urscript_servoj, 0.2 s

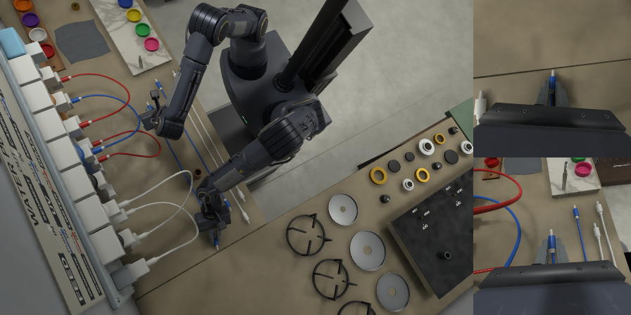R joints -34 58 -7 78 -44 83 141, 497 -93 940, -1 -65 -76, -100 1 0, 13. L joints -6 44 -21 102 -75 44 130, 499 404 876, 14 63 -77, 98 -22 0, 12. Torso joints 521. Base. Camera 661 384 2087, -29 -16 -94, -86 48 18
servoj([-0.6003, 1.0208, -0.1305, 1.3668, -0.7620, 1.4567, 2.4572]) # right
rq_move(224) # right
servoj([-0.1031, 0.7689, -0.3605, 1.7750, -1.3042, 0.7670, 2.2615]) # left
rq_move(226) # left
set_torso([0.521])
set_base([0.000, 0.000, 0.0000])

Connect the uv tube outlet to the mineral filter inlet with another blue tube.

servoj([-0.6046, 1.0057, -0.1313, 1.3646, -0.7596, 1.4706, 2.4464]) # right
rq_move(254) # right
servoj([-0.1118, 0.7337, -0.3560, 1.7834, -1.2860, 0.7862, 2.2296]) # left
rq_move(255) # left
set_base([0.000, 0.000, 0.0002])
